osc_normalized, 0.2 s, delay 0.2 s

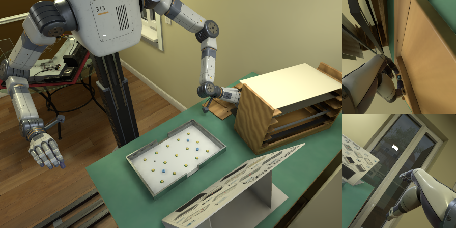R 418 -420 172, 82 7 -57, 57 5 82, 96, tips 15 -12 123, 21 106 124, 4 106 125, -13 107 122, -28 104 102. L 452 458 12, -29 79 -54, -94 -35 0, 10, tips 17 -29 107, 17 -65 108, 7 -43 74, -10 -41 66, -21 -39 59. Base. Camera 993 -363 763, -60 43 -68, 62 79 -5

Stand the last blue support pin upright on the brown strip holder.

[0.000, 0.000, 0.000, 0.000, 0.000, 0.000, -1.00, 0.000, 0.000, 0.000, 0.000, 0.000, 0.000, 0.000, 0.000, 0.000, 0.000, 0.000, 0.000, 0.000, 0.000, 0.000, 0.000, 0.000, 0.000, 0.000, 0.000, 0.000, 0.94, 0.004, -0.033, -0.001, 0.005, 0.029, 0.001, 0.000, 0.000, 0.000, 0.000, 0.000, 0.000, 0.000, 0.000, 0.000, 0.000, 0.000, 0.000]
